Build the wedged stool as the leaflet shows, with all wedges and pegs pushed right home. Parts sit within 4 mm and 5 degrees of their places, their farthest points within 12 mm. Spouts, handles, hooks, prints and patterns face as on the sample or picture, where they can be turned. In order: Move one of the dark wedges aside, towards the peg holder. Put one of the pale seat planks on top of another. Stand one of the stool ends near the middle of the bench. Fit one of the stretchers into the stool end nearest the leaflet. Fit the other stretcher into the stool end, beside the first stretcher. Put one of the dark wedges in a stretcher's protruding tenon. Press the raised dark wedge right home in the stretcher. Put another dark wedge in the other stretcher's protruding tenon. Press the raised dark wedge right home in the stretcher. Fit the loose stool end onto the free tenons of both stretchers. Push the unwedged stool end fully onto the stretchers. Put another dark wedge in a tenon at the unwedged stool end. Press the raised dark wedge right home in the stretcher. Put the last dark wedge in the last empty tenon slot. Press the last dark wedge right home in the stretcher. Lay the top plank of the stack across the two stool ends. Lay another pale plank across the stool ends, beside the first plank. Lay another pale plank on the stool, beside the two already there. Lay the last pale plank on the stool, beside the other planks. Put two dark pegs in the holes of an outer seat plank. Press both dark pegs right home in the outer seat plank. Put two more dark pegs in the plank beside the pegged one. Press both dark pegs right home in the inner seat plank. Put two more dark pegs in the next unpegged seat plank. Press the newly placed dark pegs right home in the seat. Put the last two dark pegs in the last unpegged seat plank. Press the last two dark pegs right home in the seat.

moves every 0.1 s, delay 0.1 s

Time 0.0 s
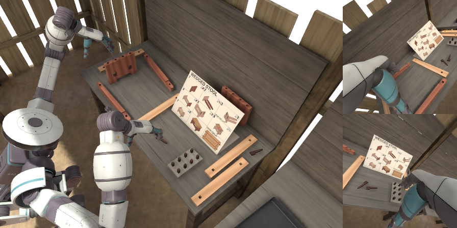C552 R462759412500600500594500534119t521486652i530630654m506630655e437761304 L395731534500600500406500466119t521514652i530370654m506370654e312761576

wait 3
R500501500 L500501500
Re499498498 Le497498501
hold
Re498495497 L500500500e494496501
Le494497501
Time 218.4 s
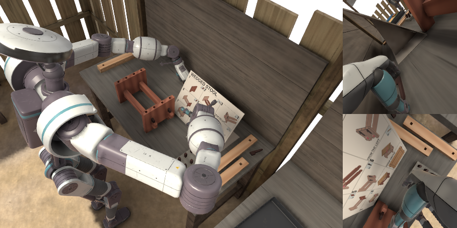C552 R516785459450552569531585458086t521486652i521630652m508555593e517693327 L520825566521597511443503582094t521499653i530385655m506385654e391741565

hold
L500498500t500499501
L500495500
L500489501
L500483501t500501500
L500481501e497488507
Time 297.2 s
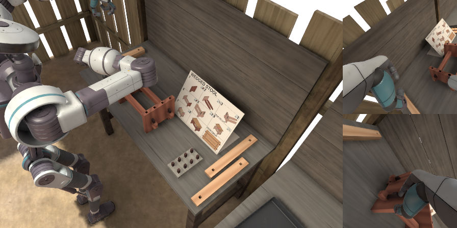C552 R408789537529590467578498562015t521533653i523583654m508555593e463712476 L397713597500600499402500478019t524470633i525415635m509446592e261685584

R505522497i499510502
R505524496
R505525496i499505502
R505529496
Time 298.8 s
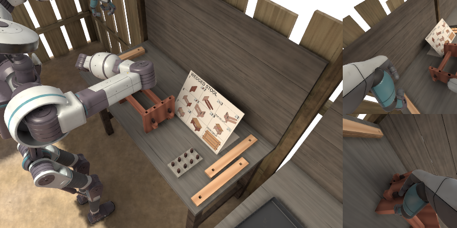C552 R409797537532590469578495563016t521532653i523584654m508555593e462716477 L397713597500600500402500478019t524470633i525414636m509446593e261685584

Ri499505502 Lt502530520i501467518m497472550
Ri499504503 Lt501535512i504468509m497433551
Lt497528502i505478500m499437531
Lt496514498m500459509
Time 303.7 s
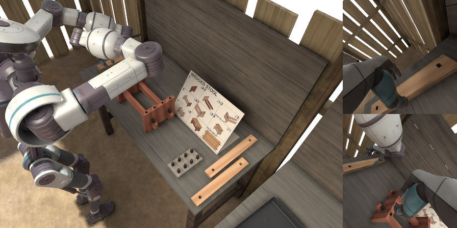C552 R404756543518597486563500577016t521532653i523584655m508554593e472684467 L402811633489599491558499419068t521487653i530398655m506398654e321708595

L500503500
L500506500
L499511499
L498515499
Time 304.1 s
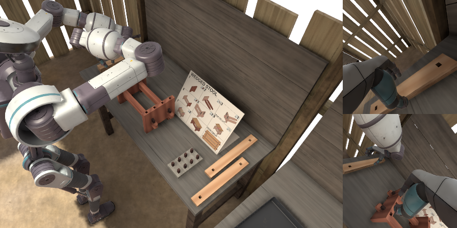C552 R404756543518597486563500577016t521532653i523584655m508554593e472684467 L402812633489599491558499418068t521487653i530398655m506398654e322708595

L498518499
L499517499501500500500
L499513499e505503499
L499508499
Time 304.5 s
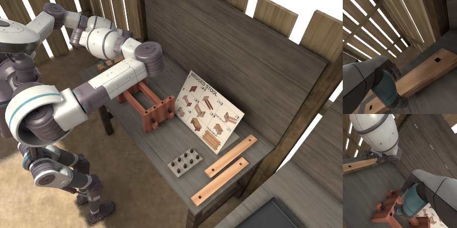C552 R404756543518597486563500577016t521532653i523584655m508554593e472684467 L402819633489599492558500418068t521487653i530398655m506398654e323712595

L500503500
hold
hold
Lt500498500i500502500m500501500
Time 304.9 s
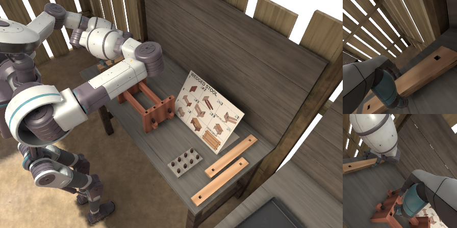C552 R404756543518597486563500577016t521532653i523584655m508554593e472684467 L402821633489599492558500419068t521487653i530398655m506398654e324712594

Lt500495500i500505500m500505500
Lt500492500i500508500m500508500
Lt500490500i500510500m500510500
Lt500499500i500502500m500502500
Lt500495500i500503500m500501500
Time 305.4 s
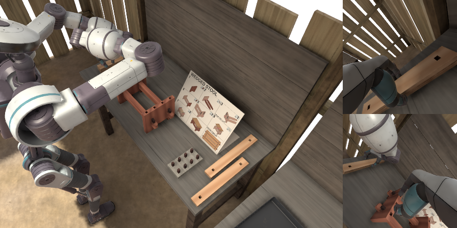C552 R404756543518597486563500577016t521532653i523584655m508554593e472684467 L402821633489599492558500419052t521479653i530406655m506406654e324712594

Lt501488498i500507499m500503499
Lt501479496i500514497m500507498
hold
Lt501480496i500514497m500508498
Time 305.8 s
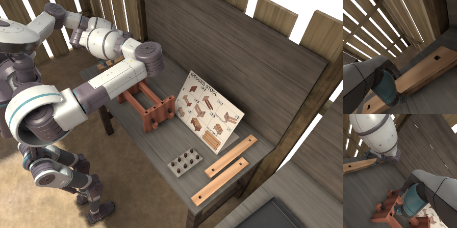C552 R404756543518597486563500577016t521532653i523584655m508554593e472684467 L402821633489599492558500419047t521475653i530408654m506408654e324712594

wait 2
R504497495 L500497500
R508494490500499501500 L500493499
R515488481501498502500 L502487496500502500500
R521482473502498502500 L503482490500503500500
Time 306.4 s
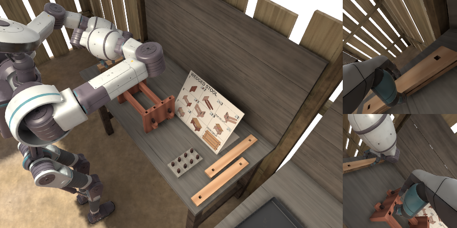C552 R405755542517597486563500578016t521532653i523584655m508554593e474684465 L401820633489599492558500418047t521475653i530409654m505408654e323712595

R526477465502497503500e528488452 L505475480500506501500
R529475461502497503500e529487443 L507471472500509501500
R531474459502497503500e528489437 L509469464500512500500
R531474460502497503500e525491433 L511469459500513500500e493483502
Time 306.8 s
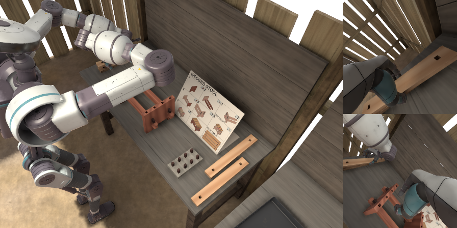C552 R416746528514598490560500580016t521532653i523584655m508554593e485679445 L403810625488599493550500414047t521475653i530409654m505408654e320707595

R530475460501497504500e521494430 L511471456499514501500e496485501
R531473460501496503500e516493427 L512468457499514500500e498485501
R531473460501496503500e512495424 L512468457499514500500e499486501
R531475460502497504500e507499423 L511471456499514500500e502488500
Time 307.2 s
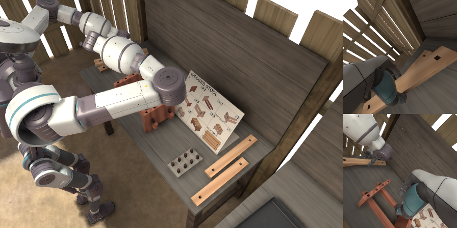C552 R429734511510599494555500583016t521532653i523584655m508554593e494676415 L408797608487599496532501405047t521475653i530409654m505408654e317701596

R531473461502497504500e502499422 L512468457499514500500e504487500
R531474460502497503500e496501422 L512469456499514501500e507486500
R531474460502497503500e491504423 L512469456499514501500e509487499
R530474461501496503500e487505426 L512469457500514500500e510486499
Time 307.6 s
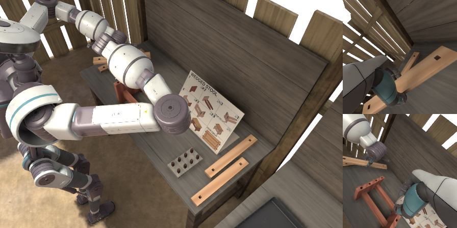C552 R442723494506600497551500586016t521532653i523584655m508554593e496676381 L413784589487599499511500401047t521475653i530409654m505408654e319695596

R527477465501497503500e485505436 L512472456500515500500e513487499
R523481470501498503500 L512476455499515501500e517489498
R517486479501498502500 L513481454499515501500e520490498
R511491488 L513487452499516500500e524492496
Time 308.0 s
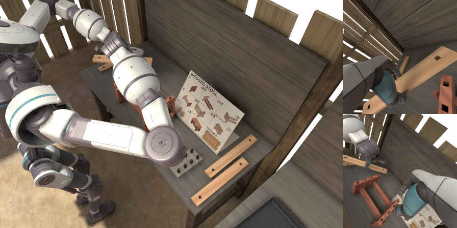C552 R453713479501600500547499588016t521532653i523584655m508554593e490678353 L418772570487599502489501401047t521475653i530409654m505408654e324690596

R505497495 L513495450499516500500e527496496
R502498499 L514497449499517500500e531497494
L514499448499517500500e533499493
L513500447499517500500e535499491
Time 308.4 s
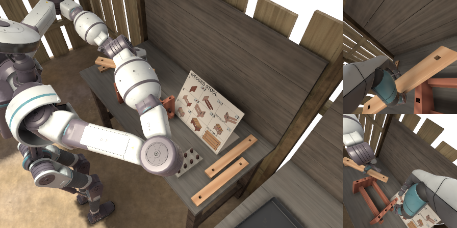C552 R456711476501600500546499589016t521532653i523584655m508554593e488679347 L423769549487599505465501406047t521475653i530409654m505408654e336687594

L513499447499517500500e537498489
L513499447499517500500e537499488
L514499448500517500500e538500486
L514499449500517500500e538500484
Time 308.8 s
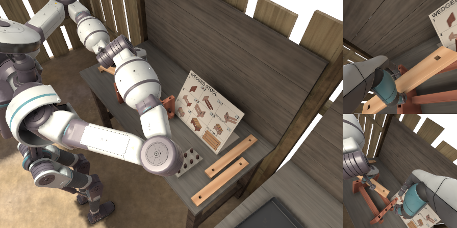C552 R456711476501600500546500589016t521532653i523584655m508554593e488679347 L429769526489599508443500418047t521475653i530409654m505408654e352687589

L512502453499516500500e534501485
L510506460499513500500e530504486
L507508472499509500500e522505489
L504508482499506500500
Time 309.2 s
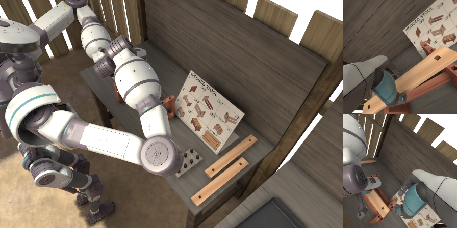C552 R457711475501600500546500589016t521532653i523584655m508554593e488679347 L434770507491599511426500433047t521475653i530409654m505408654e368688583

L501508492499503500500
L500506498
L500503500
hold
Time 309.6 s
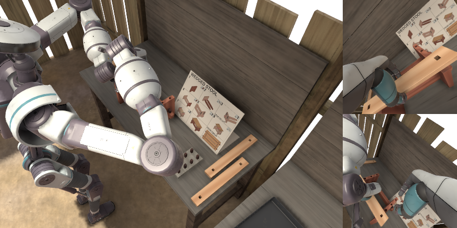C552 R456711476501600500546499589016t521532653i523584655m508554593e488679347 L436774502491599510422500438047t521475653i530409654m505408654e372690581

hold
L500501500
L500503501
L500505501
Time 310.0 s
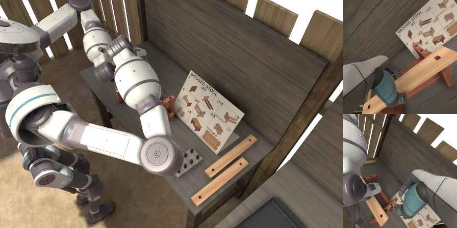C552 R456711476501600500546499589016t521532653i523584655m508554593e488679347 L436774501491599510422500437047t521475653i530409654m505408654e372691581

L500508501
L501510500
L501510500
L500508500
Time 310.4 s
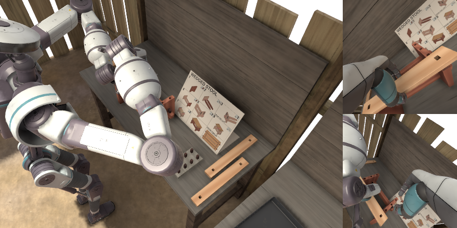C552 R456711476501600500546499589016t521532653i523584655m508554593e488679347 L436778502491599510422499437047t521475653i530409654m505408654e372693581

L500506500e500501500
L500504500
L500503499t501485497i500510498m501506499
L499502499t500495500i500504500m500502500
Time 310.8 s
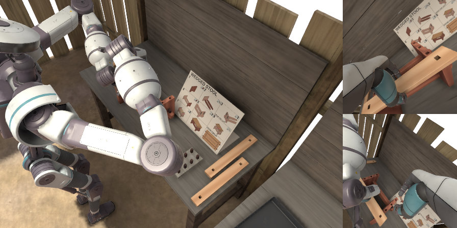C552 R456711476501600500546499589016t521532653i523584655m508554593e488679347 L436781502491599510422500437047t521475653i530409654m505408654e372694580

Lt500501500i500499500m500499500
hold
Li500499500m500499500
L500500500t500501500m500499500
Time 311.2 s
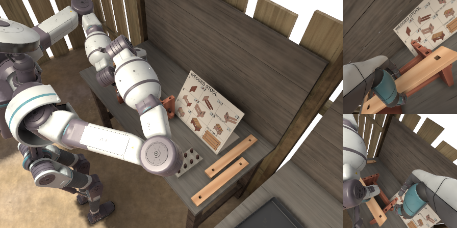C552 R456711476501600500546500589016t521532653i523584655m508554593e488679347 L436781502491599510422500437050t521477653i530407654m506406654e373695580

Lt500503500i500497500m500497500
Lt500508500i500493500m500493500
Lt500508500i500492500m500492500
Lm500495500
hold
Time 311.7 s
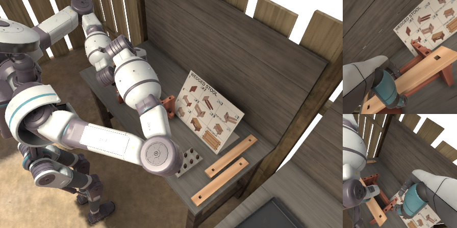C552 R456711476501600500546499589016t521532653i523584655m508554593e488679347 L436781502491599510422500437064t521484653i530400654m506400654e372695580

hold
L499497500
L499494500
L500489502
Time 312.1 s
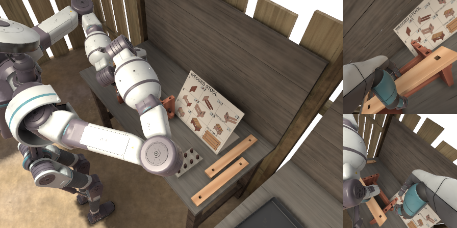C552 R456711476501600500546499589016t521532653i523584655m508554593e488679347 L436780502491599510422500437068t521486653i530398654m506398654e372695580

L499485506499499500500
L497482514499495499500e487487507
L494482524500492499500e480486510
L491486535500489499500e471491514
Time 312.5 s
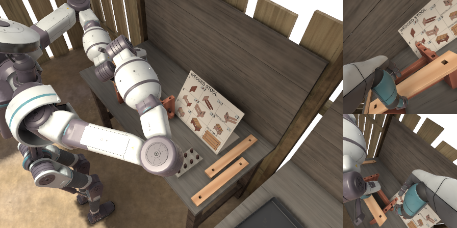C552 R456711476501600500546499589016t521532653i523584655m508554593e488679347 L435774506492599509425500434068t521486653i530398654m506398654e369691582

L488490544500486499500e463494516
L486494549500484499500e460498517
L486493552500483499500e459497515
L486495552500483499500e460499513
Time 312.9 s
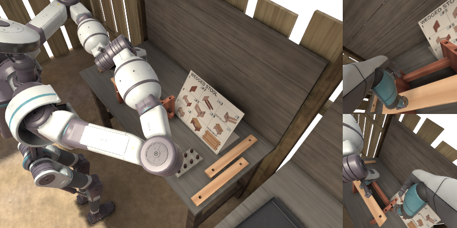C552 R456711476501600500546499589016t521532653i523584655m508554593e488679347 L430770525492599507440501420068t521486653i530398654m506398654e354688589

L487493552501483498500e460498511
L487494551501483498500e462498509
L486495551500483499500e464498507
L486497551500483499500e465500506
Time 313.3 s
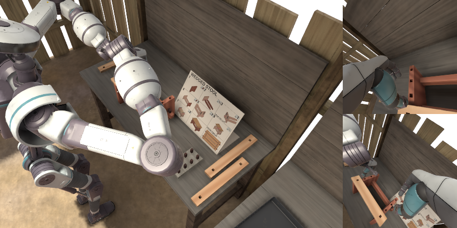C552 R456711476501600500546499589016t521532653i523584655m508554593e488679347 L424767547493600504463501407068t521486653i530398654m506398654e336687594

L487498550500483499500e469502504
L488504549501484499500e473504503
L488513547501485499500e476508503
L488520545501485498500e480510502
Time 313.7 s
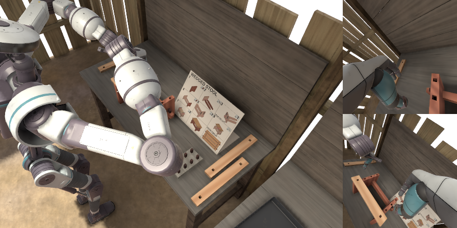C552 R456711476501600500546499589016t521532653i523584655m508554593e488679347 L418768568494600502486501401068t521486653i530398654m506398654e322688596

L488526543500485498500e484512501
L489528543500486499500e486513501
L489530543501486499500e488513501
L488531543501486499500e491513500
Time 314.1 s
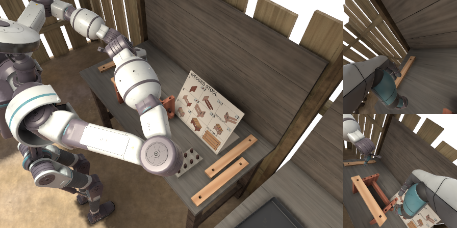C552 R456711476501600500546499589016t521532653i523584655m508554593e488679347 L414779587495600500508501400068t521486653i530398654m506398654e314693596

L489530542501486498500e493512500
L489530542501486498500e495512500
L488531541500486499500e497513500
L489530542500486499500e499513499
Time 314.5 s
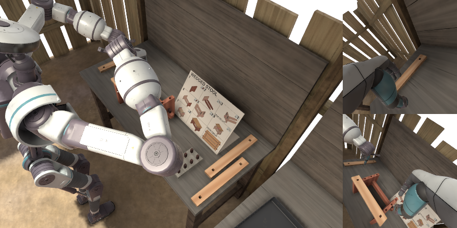C552 R456711476501600500546499589016t521532653i523584655m508554593e488679347 L409792605497600500529501404068t521486653i530398654m506398654e311699596

L489531542501487498500e501513499
L489530541501487498500e503513499
L489530538501487499500e506513499
L492527533501489499500e507512499
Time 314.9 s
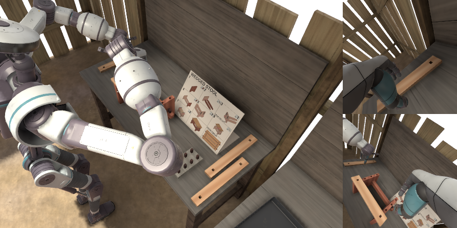C552 R456711476501600500546499589016t521532653i523584655m508554593e488679347 L404805623499600499548499412068t521486653i530398654m506398654e312704596

L494524525501492499500e507511499
L496518515501495499500
L498511507
L499506502
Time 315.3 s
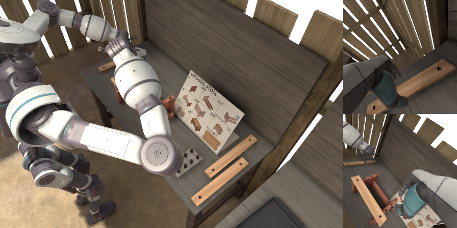C552 R457711476501600500546499589016t521532653i523584655m508554593e488679347 L402814632500600499557499418068t521486653i530398654m506398654e314709595

L500502500500500500500
hold
hold
hold
L500503500
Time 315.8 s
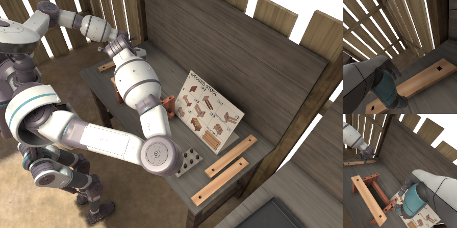C552 R456711476501600500546499589016t521532653i523584655m508554593e488679347 L401815632500600499557499418068t521486653i530398654m506398654e315710595

L500506500
L500511500
L500515500501499500500
L500517500
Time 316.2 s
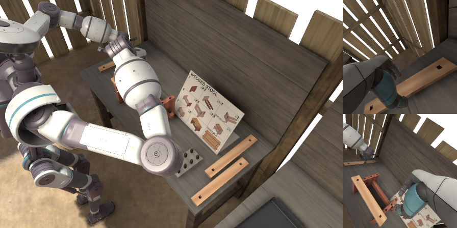C552 R456711476501600500546499589016t521532653i523584655m508554593e488679347 L401818632500600499557499418068t521486653i530398654m506398654e316711595

L500516500
L500512500
L500508500e503501500
L500503500e502498500
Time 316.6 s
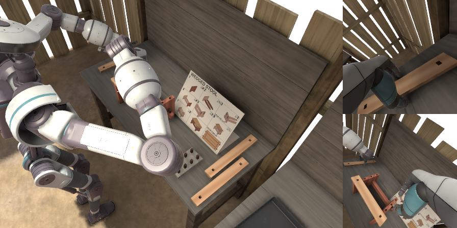C552 R456711476501600500546499589016t521532653i523584655m508554593e488679347 L401825632500600500558500419068t521486653i530398654m506398654e318715595

L500501500
hold
Lt500496500i500502500m500501500
Lt500493500i500505500m500505500
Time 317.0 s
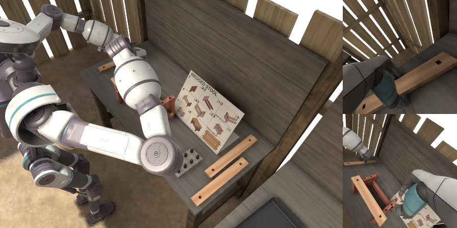C552 R456711476501600500546499589016t521532653i523584655m508554593e488679347 L402826632500600500558500419068t521486653i530398654m506398654e318714595

Lt500490500i500508500m500508500
Lt500489500i500510500m500510500
Lt500501500i500502500m500502500
Lt501498500i500501500
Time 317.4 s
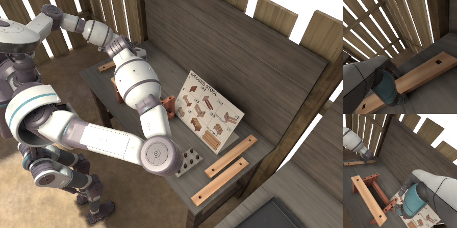C552 R456711476501600500546499589016t521532653i523584655m508554593e488679347 L402826632500600500558500419050t521477653i530406655m506406654e318714595

Lt501489498i500506499m500501499
Lt502479496i500513498m500507499
Lt501480496i500513498
Lt501480496i500515497m500508499
hold
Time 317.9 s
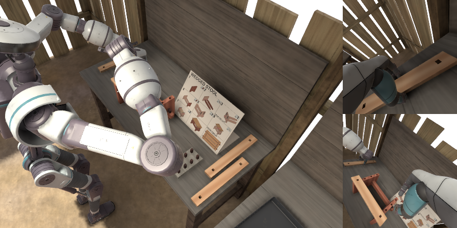C552 R456711476501600500546499589016t521532653i523584655m508554593e488679347 L402826632500600500558500419047t521475653i530408654m505407654e318714595

hold
L500497500
L500494499
L502487496500501500500
L503482492500503500500
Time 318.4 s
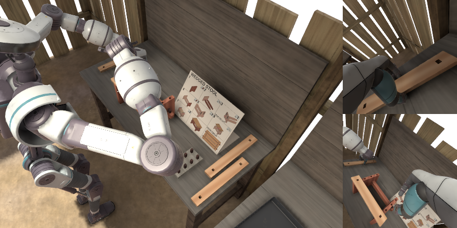C552 R456711476501600500546499589016t521532653i523584655m508554593e488679347 L402824632500600500558500419047t521475653i530408654m505407654e318714595

L506475484500506500500
L509471477500509500500e492485502
L513467469500511500500e494483502
L515467464500513500500e495484502
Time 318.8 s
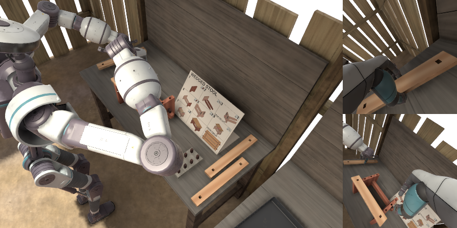C552 R456711476501600500546499589016t521532653i523584655m508554593e488679347 L405813624501600500549500413047t521475653i530408654m505407654e315709595

L516467461500514500500e496486502
L516467462499514500500e498486501
L516466462499514500500e500486501
L516466462499514500500e503486500
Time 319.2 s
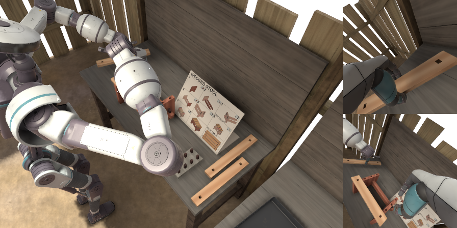C552 R457711476501600500546499589016t521532653i523584655m508554593e488679347 L411799608501600501530500405047t521475653i530408654m505407654e313703596

L516467461499514501500e503487501
L517465462500514500500e505486500
L516468461499514500500e507487500
L516466462499514500500e510485499
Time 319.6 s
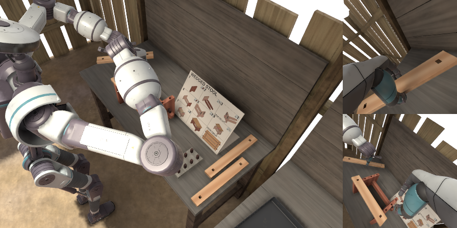C552 R456711476501600500546500589016t521532653i523584655m508554593e488679347 L418785591501600501510501400047t521475653i530408654m505407654e315697596

L516469461499514500500e511486499
L517471460500514500500e514487499
L517477458500515500500e517490499
L518483456499516500500e520492498
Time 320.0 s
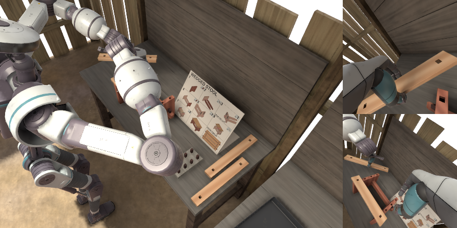C552 R456711476501600500546500589016t521532653i523584655m508554593e488679347 L425772575501600501489501401047t521475653i530408654m505407654e319691596

L519491454499517500500e523495497
L521495453500517500500e527496496
L520499451500518500500e530498495
L520499451499518500500e530498494
